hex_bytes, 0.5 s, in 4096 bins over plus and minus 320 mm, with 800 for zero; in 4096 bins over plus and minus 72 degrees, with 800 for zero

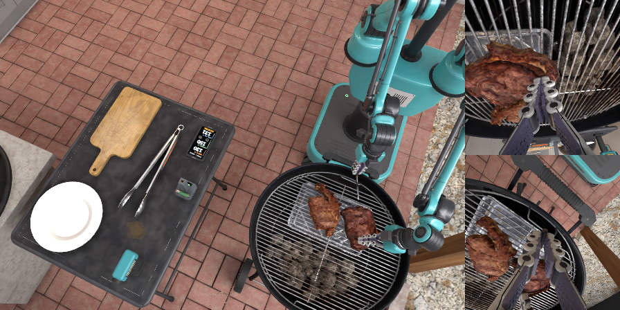R 473 1264 477, 0 100 -8, 100 0 3, 7. L 477 1321 222, -46 88 11, -23 0 -97, 0. Camera 2059, 0 92 39, 100 0 0

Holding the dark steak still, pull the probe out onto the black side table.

8077FD778800800800FF7800800800800800800FFF
